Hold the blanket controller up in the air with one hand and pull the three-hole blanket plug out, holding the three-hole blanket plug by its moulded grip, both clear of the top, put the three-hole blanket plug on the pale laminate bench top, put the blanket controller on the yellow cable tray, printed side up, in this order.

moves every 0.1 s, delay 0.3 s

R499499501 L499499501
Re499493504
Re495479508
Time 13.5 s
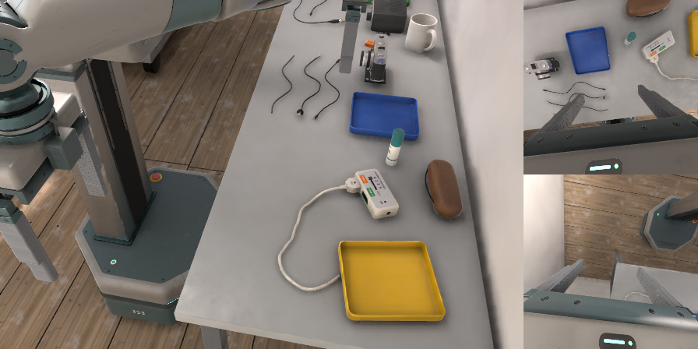C545 R438618342500600500520500598128e498555401 L547633476500600500480500402128e542582559

Re490465512
R499498502e487459514
Re484459514 L499499502
Re482460513
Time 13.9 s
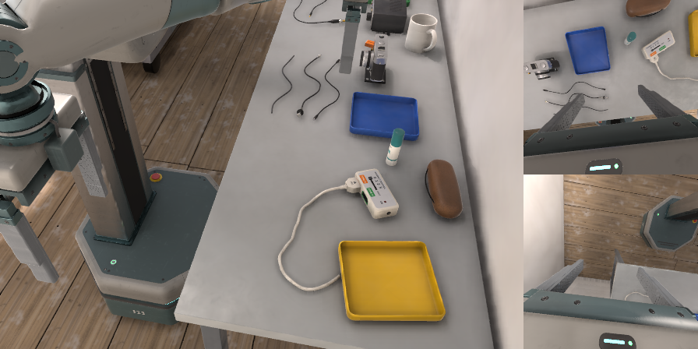C545 R438619342500600500520500598128e498553402 L547633476500600500480500402128e542582559

Re480461512
Re478462511
Re476464510
R501499502500499500460e477468510
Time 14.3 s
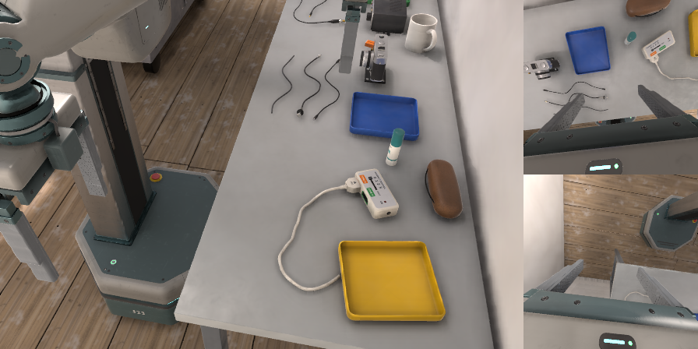C545 R438619342500600500520500598128e492539406 L547633476500600500480500402128e542582559

R507501506500496500500e487479512
R516505510499492500500e500490516
R529510517499487500500
R539514523500482500500
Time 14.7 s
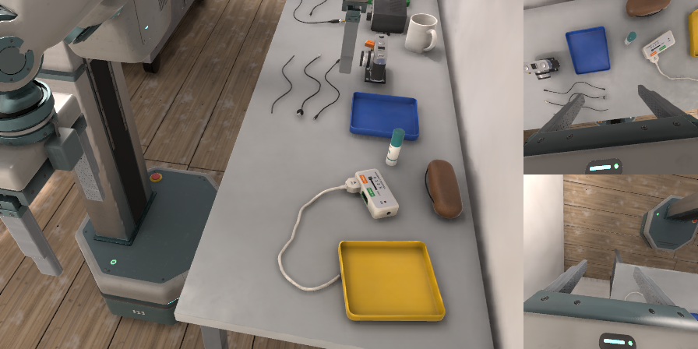C545 R439619343500600500519500598088e482524410 L547633476500600500480500402128e542582559

R546517527500478500500
R548519529500477500500
R549519529500477500500
R550519530500477499500
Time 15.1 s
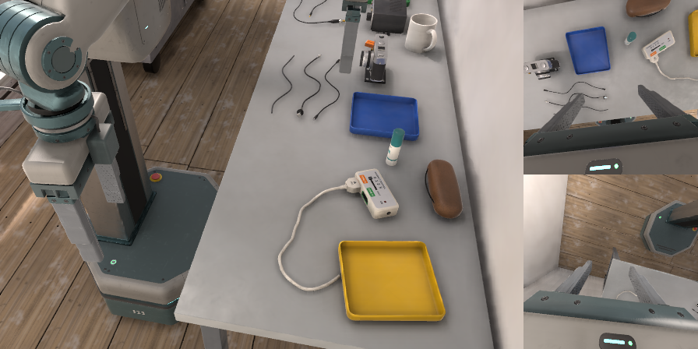C545 R450623349500600500501500600088e487524419 L547633476500600500480500402128e542582559

R550519530500476499500
R550520530500476499500e514508533
R550520530500476500500e513509531
R551519529500476499500e508504528
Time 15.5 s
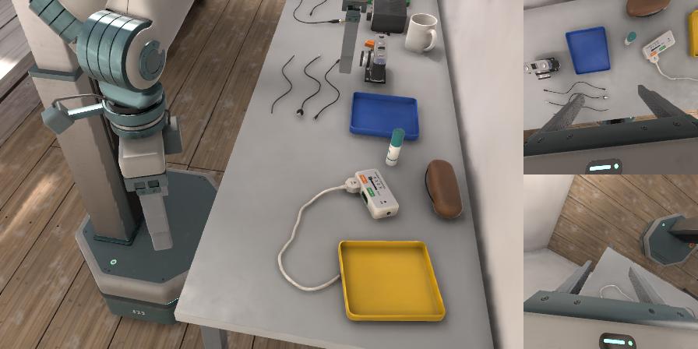C545 R467630358500600499474500597088e493526431 L547633476500600500480500402128e542582559

R551519529500477499500e508505526
R550519529501477499500e508506525
R550519530500477499500
R551519530500476499500
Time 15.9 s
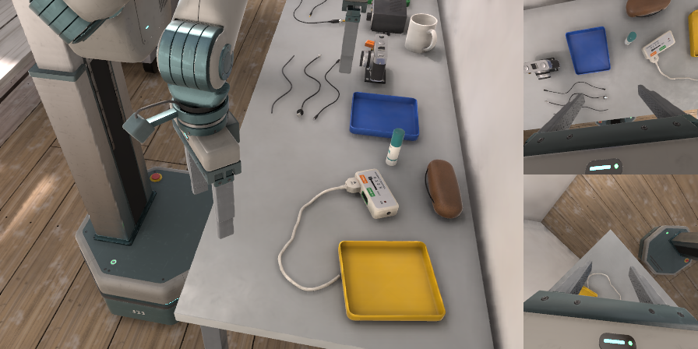C545 R482636366499600499451500587088e496528439 L547633476500600500480500402128e542582559

R551519530500476499500
R550520529500476500500
R550520529501476500500
R550520529501476499500
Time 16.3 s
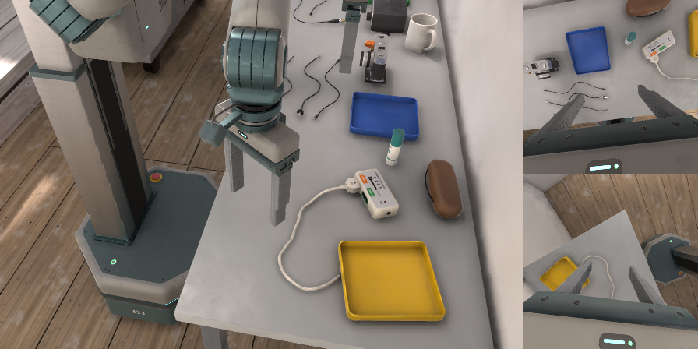C545 R501644377500600499427500569088e500532450 L547633476500600500480500402128e542582559

R550520529501477499500
R550519529500477499500e510518515
R550519529500477499500
R550519529500476499500
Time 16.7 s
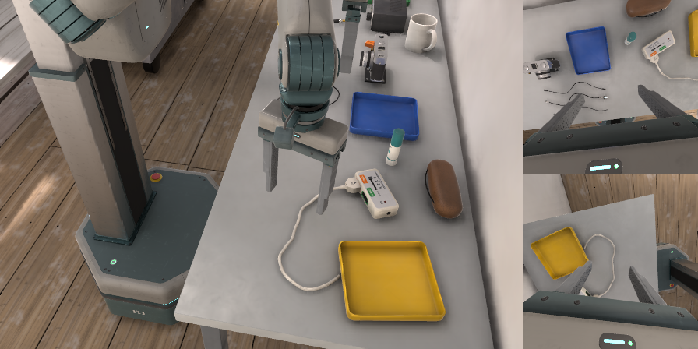C545 R516650385499600500413499549088e503536455 L547633476500600500480500402128e542582559

R550520529500476499500
R550521529500476499500
R551521529500477499500
R550521529500477499500
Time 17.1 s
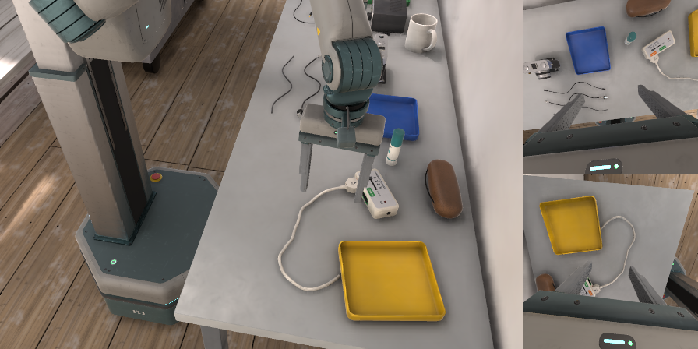C545 R533657394499600500403499524088e506542460 L547633476500600500480500402128e542582559

R548521528500478499500e511526501
R544519526500479499500e510525498
R535516520501483499500e508521496
R525511514501488499500
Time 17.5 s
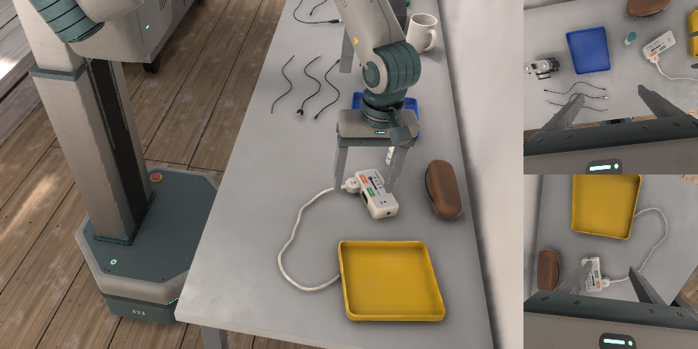C545 R550664404499600500400499497088e510551464 L547633476500600500480500402128e542582559

R514506508500493499500
R505502504500497499500
hold
R499498500
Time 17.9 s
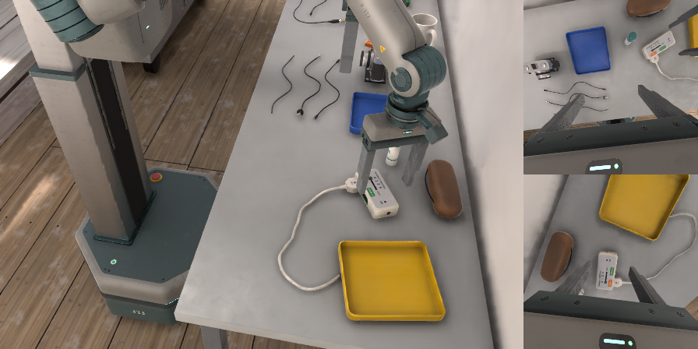C545 R562670410499600500402499478088e512557464 L547633476500600500480500402128e542582559

hold
hold
R499499500
hold
R498498500
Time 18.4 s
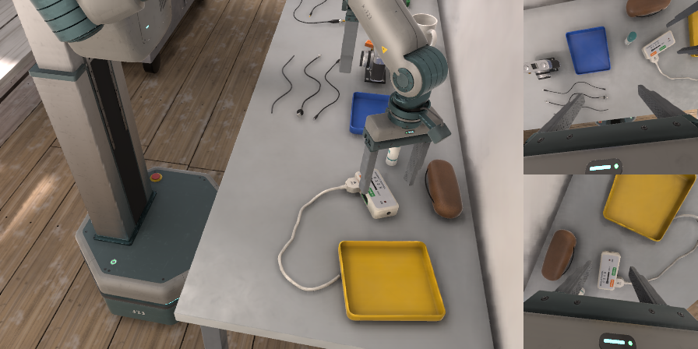C545 R563670411500600500403500477088e513558464 L547633476500600500480500402128e542582559

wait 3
R498500501
R499508502
R499519504
R500532506500501500500
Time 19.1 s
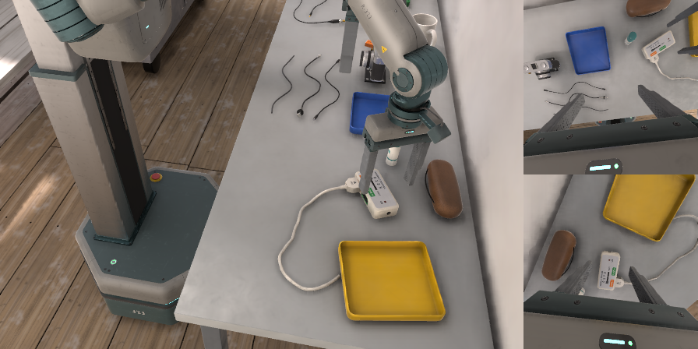C545 R563670411500600500403500477088e513558464 L547633476500600500480500402128e542582559

R500539507
R499538505
R499530503e506522494
R499517501e503512494
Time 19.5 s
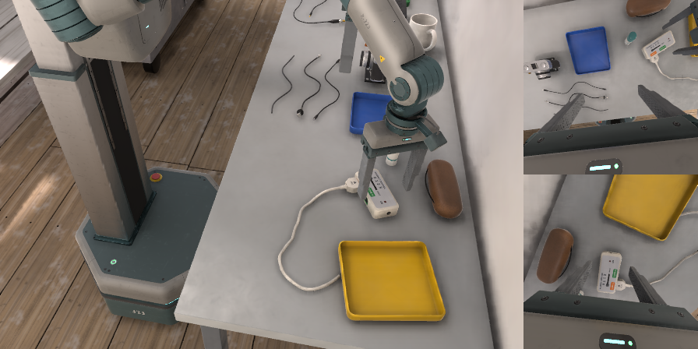C545 R563678412499600500403500477088e514563464 L547633476500600500480500402128e542582559

hold
hold
hold
hold
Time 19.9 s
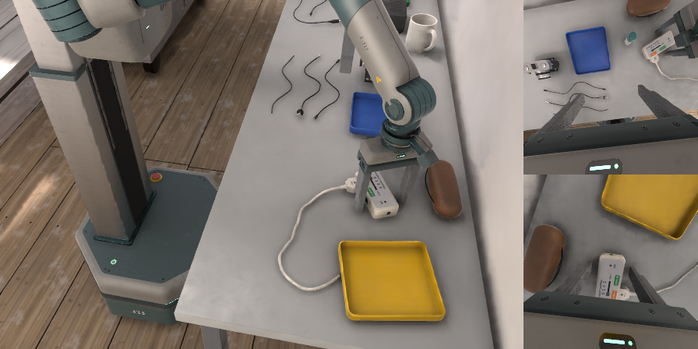C545 R563687413500600500403500478088e516568463 L547633476500600500480500402128e542582559

R499499500500500500460 L499499500500500500460
R499499500500500500460 L499499500500500500460
R499499500500500500460 L499499500500500500460
R499499501500500500460 L499499501500500500462
R499499501500500499490
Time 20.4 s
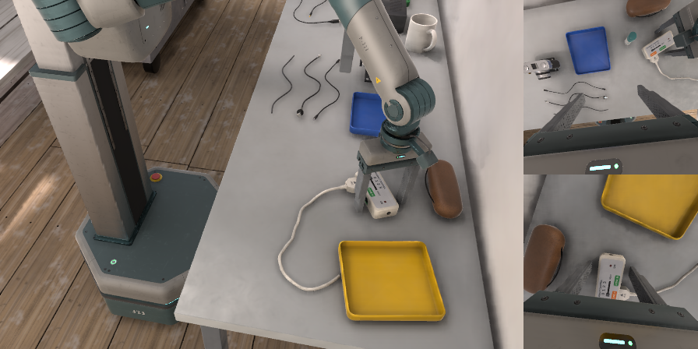C545 R563687413500600500403500478064e516568463 L547633476500600500480500402095e542582559

R499499501500500500490
R499494500500500500490 L499502501499500498500
R499486500500501500500 L501506501499500495500
R498473499500502500500 L504513503498500490500
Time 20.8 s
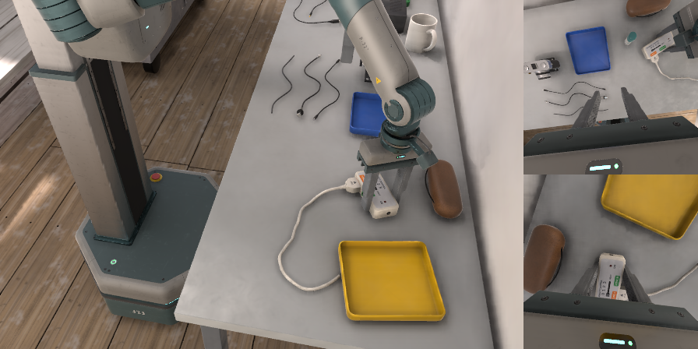C545 R563687413500600500403500478055e516568463 L547633476500600500480500402050e542582559

R497460499500504500500 L506519504497500485500
R496453498500507500500 L507523503496500481500
R495450496500512500500 L508526500496500479500
R494456494500516500500e493480502 L508526494495500478500
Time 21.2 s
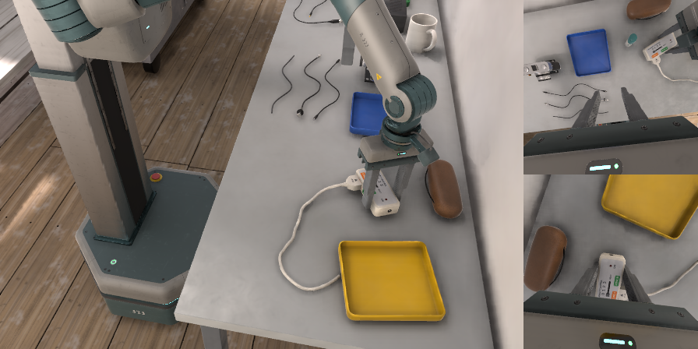C545 R563682413500600500402500479055e514564465 L548636477506600499480500402050e542583562

R493464492500519501500 L507525485495500477500
R493473492500520500500 L503521473495500478500
R493480492500520500500 L500515457496500479500
R493486494501517500500 L497509445496500483500
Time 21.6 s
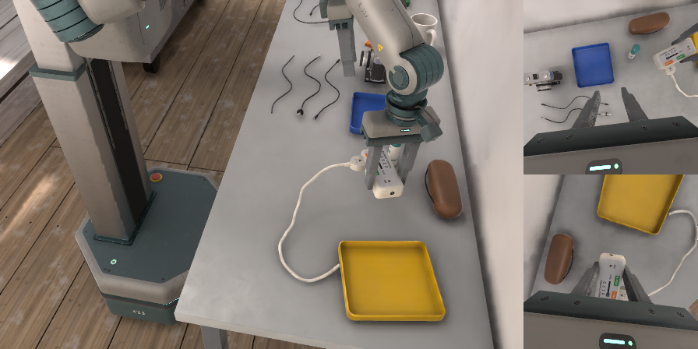C545 R562667411500600500400500492055e511556467 L551645476530595494480500402050e542586563

R494491495501513501500 L494502437497500486500
R496494496500508501500 L492497434498500490500
R498496499500504500500 L490495434498501491500
R498497500500502500500 L490494435498501492500
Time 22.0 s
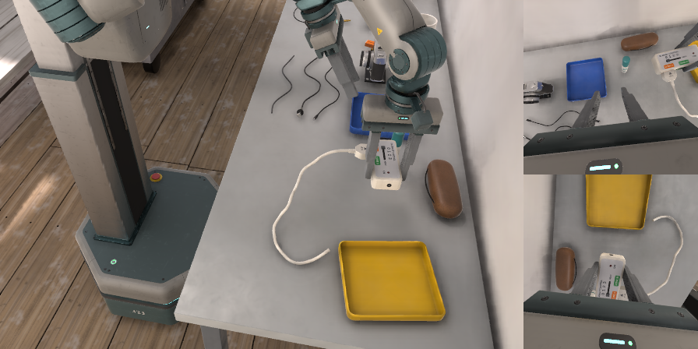C545 R560661409500600500401500512055e511554468 L552650465549587490480500402050e541588553

L491494438498501493500
R499498501 L492494446498500494500e477503449
L494495458498500495500e481505461
L496496474
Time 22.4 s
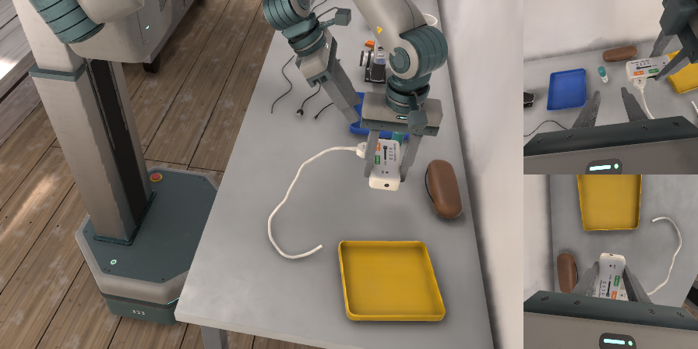C545 R559660408500600500402500519055e511554468 L549649443558581489480500402050e535588531

L498497488
hold
hold
hold
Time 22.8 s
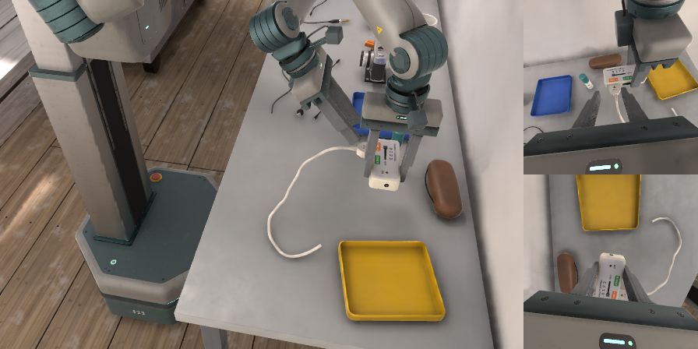C545 R559660408500600500402500520055e511554468 L547648427563577488480500402050e529588517

hold
hold
hold
R499498502 L498498502
hold
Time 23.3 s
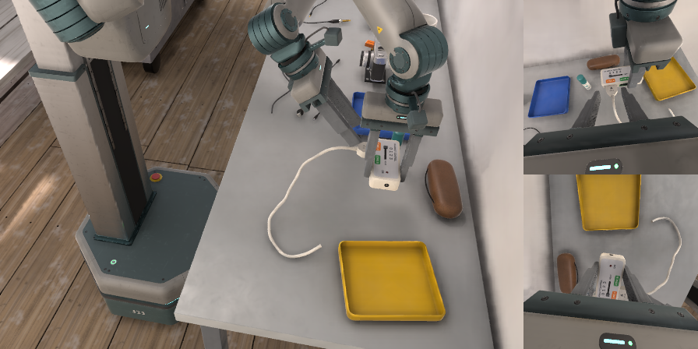C545 R559660408500600500402500520055e511554467 L547648426563577487480500402050e528588516

hold
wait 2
L503505500
L507512498
L510520497501500500500
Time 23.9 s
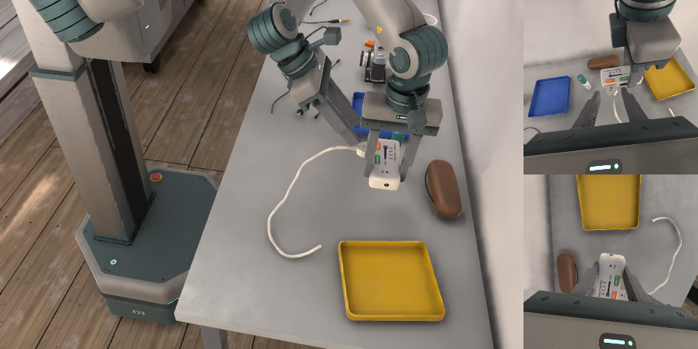C545 R559660408500600500402500520055e511554468 L547648426563577487480500402050e528588516

L512523496
L510522498
L508517499
L504510500
